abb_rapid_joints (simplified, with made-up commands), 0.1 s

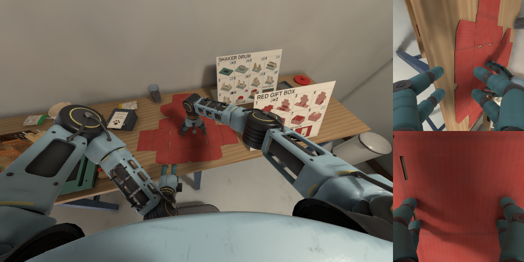R joints 65 1 -88 43 71 -73 -45, 545 -26 19, 0 0 -100, 0 100 0, 112, tips 19 -66 131, 19 66 131, -19 66 131, -19 -66 131. L joints 80 11 -139 137 15 -103 -37, 296 85 84, 71 0 -71, 71 0 71, 40, tips 19 28 131, 19 -28 131, -19 -28 131, -19 28 131. Torso joints 811. Base. Head -5 56. Camera 125 -6 649, 55 -5 -83, -9 -100 0
T_ROB_R: MoveAbsJ [65.4,0.6,-88.0,43.1,71.4,-73.4,-45.2], v10, fine, tool0;
T_ROB_R: g_MoveTo 111.7;
T_ROB_R: Set_thumb [18.6,-66.0,131.1];
T_ROB_R: Set_index [18.6,65.8,131.2];
T_ROB_R: Set_middle [-18.6,65.8,131.2];
T_ROB_R: Set_ring [-18.6,-65.8,131.2];
T_ROB_L: MoveAbsJ [79.8,11.2,-139.0,136.9,15.0,-103.1,-36.5], v10, fine, tool0;
T_ROB_L: g_MoveTo 40.0;
T_ROB_L: Set_thumb [18.6,28.2,131.0];
T_ROB_L: Set_index [18.6,-28.0,131.3];
T_ROB_L: Set_middle [-18.6,-28.0,131.4];
T_ROB_L: Set_ring [-18.6,28.0,131.1];
Set_torso [811.0];
Set_base [0.0,0.0,0.0];
Set_head [-5.0,56.1];

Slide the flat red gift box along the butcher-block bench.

T_ROB_R: MoveAbsJ [64.8,-0.1,-88.1,41.8,71.3,-72.8,-45.7], v60, fine, tool0;
T_ROB_R: Set_thumb [18.6,-65.8,131.2];
T_ROB_R: Set_index [18.6,65.7,131.2];
T_ROB_R: Set_middle [-18.6,65.7,131.2];
T_ROB_R: Set_ring [-18.6,-65.7,131.2];
T_ROB_L: g_MoveTo 39.8;
T_ROB_L: Set_thumb [18.6,28.2,130.2];
T_ROB_L: Set_index [18.6,-28.4,131.4];
T_ROB_L: Set_middle [-18.6,-28.4,131.4];
T_ROB_L: Set_ring [-18.6,28.4,131.4];
Set_base [0.0,0.1,0.0];
